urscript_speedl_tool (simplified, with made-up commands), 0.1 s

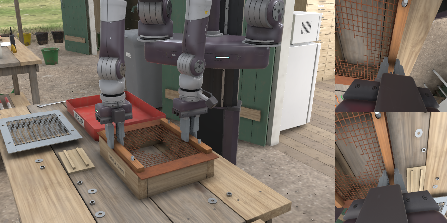R -156 444 951, 0 100 -1, -87 0 -49, 19. L 64 444 997, -1 100 -1, 87 1 49, 19. Base. Camera 532, 0 34 94, 100 0 0

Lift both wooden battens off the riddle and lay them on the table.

right: speedl(in_tool([0.002, 0.004, -0.073, 0.00, 0.00, 0.00]), a=5)
right: rq_move(255)
left: speedl(in_tool([-0.005, 0.000, -0.073, -0.01, 0.02, 0.00]), a=5)
left: rq_move(255)
set_base([0.000, 0.000, 0.00])
